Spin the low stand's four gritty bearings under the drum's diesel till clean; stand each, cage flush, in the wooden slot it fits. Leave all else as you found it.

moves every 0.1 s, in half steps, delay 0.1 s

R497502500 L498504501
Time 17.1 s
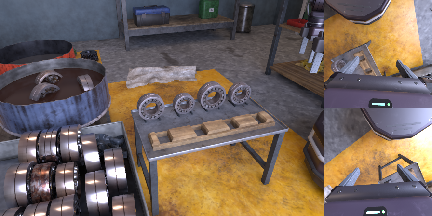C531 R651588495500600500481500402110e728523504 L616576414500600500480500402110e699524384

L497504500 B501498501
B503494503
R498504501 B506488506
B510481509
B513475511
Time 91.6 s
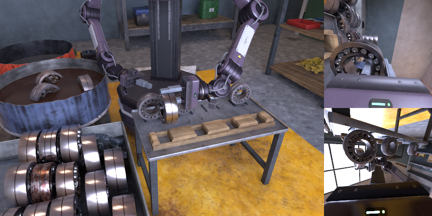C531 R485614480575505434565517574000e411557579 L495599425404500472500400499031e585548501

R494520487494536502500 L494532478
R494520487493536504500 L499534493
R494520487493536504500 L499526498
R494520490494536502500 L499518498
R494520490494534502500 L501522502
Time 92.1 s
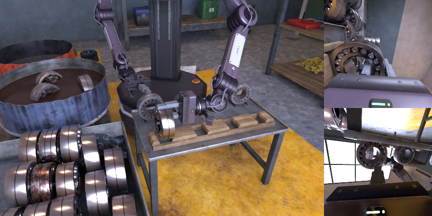C531 R484619476551502414584523550000e424560584 L493609421404500472500400500032e576550497

R494516490497530503500 L501516502
R496512493498520501500
R497510497498512501500
R499504498498506501500
R498502501
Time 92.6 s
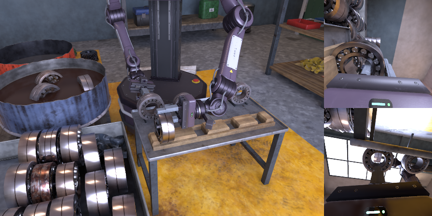C531 R482623474530500404592526529000e438561585 L493612420404500472500400500032e573550495

hold
hold
R500500500
hold
hold
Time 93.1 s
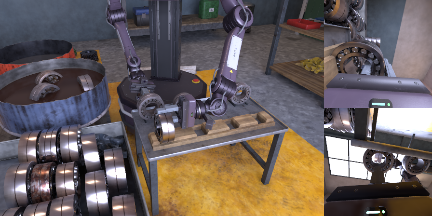C531 R482623474529500404593526528000e438561585 L493612420404500472500400500032e573550495

R503502492497502505500 L500504506500500500518
R506504482495502512500 L498502504500502500500
R509506474494502518500
R509508471494504521500
R512510465496502514500
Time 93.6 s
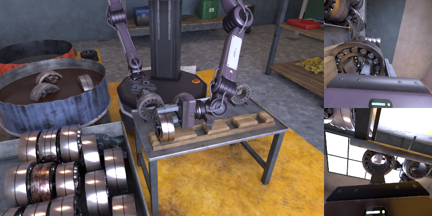C531 R484624469527500404590536525000e440563580 L493611420404499473501400500048e572550495

R511510461 L505506503
R510510462 L519504507
R508510469500500500540 L537502513
R504506483500500500540 L551500516
R502502496500500500540 L554498517
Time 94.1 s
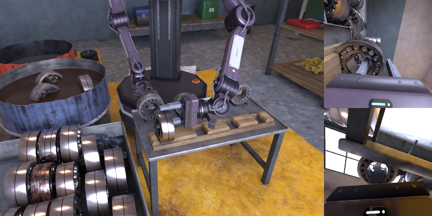C531 R486626460527500404588541524000e443565571 L498611422404500473500400499050e578549497

R500502500500500500540 L548498516
R500502500500500500540 L536498511
R501502502500500500531 L519500507
R498502501
hold
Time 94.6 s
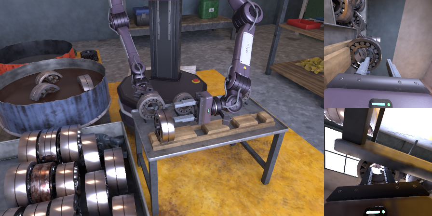C531 R487626460527500404588541524033e444565571 L508611425404500473500400499050e583548500

hold
hold
hold
L497500500
hold
